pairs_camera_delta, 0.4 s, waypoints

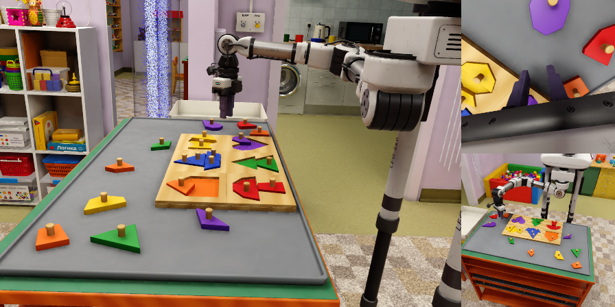R -14 -133 1270, -4 94 33, 55 -25 80, 28. Base. Camera 388, 4 -94 -34

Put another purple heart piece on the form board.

position x=-31 y=-18 z=+68 rotation rx=+1.5 ry=-27.2 rz=-9.9 | base forward=+0 left=+0 turn_left=+0.0
